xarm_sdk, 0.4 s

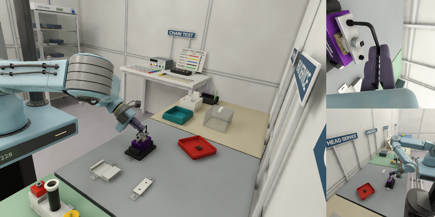R 433 313 117, 85 16 -50, 49 10 86, 3. Camera 824 -240 498, -44 81 -39, 85 51 10
arm.set_servo_cartesian([433.0, 313.2, 117.3, 120.2, 0.5, 101.1])
arm.set_gripper_position(35)

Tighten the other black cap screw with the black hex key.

arm.set_servo_cartesian([439.9, 315.1, 117.7, 120.1, 0.3, 109.1])
arm.set_gripper_position(2)
